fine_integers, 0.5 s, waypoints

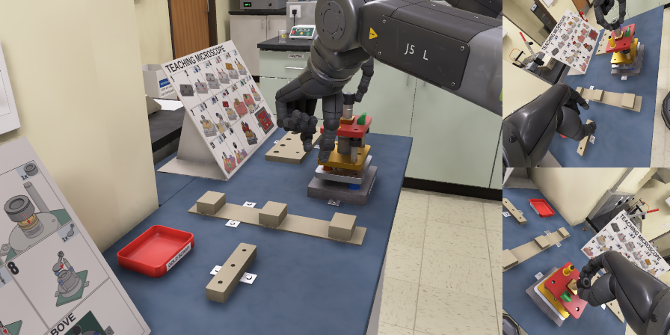R 428 -2 208, 0 0 -100, 96 27 0, 20, tips 14 28 125, 25 62 126, 6 64 125, -10 42 57, -22 42 52. L 418 300 202, 0 0 -100, -71 71 0, 17, tips 15 -24 124, 15 -69 126, 6 -43 74, -10 -40 66, -21 -39 60. Base. Camera 265 906 439, 36 -85 -40, -92 -38 -2
42807,-236,20818,18958,25033,-2,1953,1434,2838,12476,2469,6199,12627,628,6382,12496,-1019,4237,5702,-2209,4151,5153,41793,30025,20234,12013,-28972,28,1684,1497,-2440,12442,1505,-6931,12583,620,-4317,7392,-961,-3980,6613,-2145,-3942,5955,0,0,0

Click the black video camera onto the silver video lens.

42689,-859,22690,18838,25129,-31,3769,1427,1739,12381,2494,7501,12522,630,7579,12498,-1019,4236,5902,-2109,3951,5454,41814,30008,20228,12012,-28979,27,1688,1514,-2447,12444,1493,-6893,12577,639,-4327,7336,-962,-3980,6621,-2108,-3957,5890,5,-11,-2
